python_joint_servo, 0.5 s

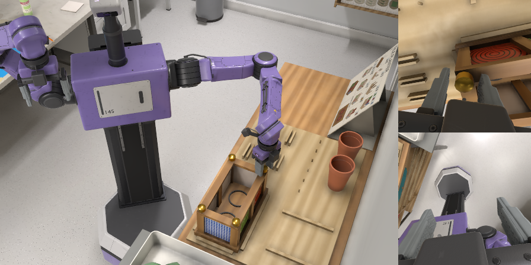R joints 169 28 51 75 41 -160 108, 374 -200 600, 0 0 -100, 0 -100 0, 94. L joints 125 93 56 112 -54 -112 86, 413 452 170, 0 0 -100, 48 -87 0, 44. Torso joints 760. Base. Camera 1416 23 1454, -68 13 -72, 20 98 -1
right.servo_j([2.955, 0.493, 0.890, 1.314, 0.721, -2.795, 1.887])
right.gripper.move(0.094)
left.servo_j([2.190, 1.615, 0.975, 1.953, -0.948, -1.960, 1.493])
left.gripper.move(0.044)
torso.move(0.760)
base.move(0.000, 0.000, 0.000)

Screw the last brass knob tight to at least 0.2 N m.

left.servo_j([2.190, 1.614, 0.977, 1.952, -0.943, -1.965, 2.000])
left.gripper.move(0.003)
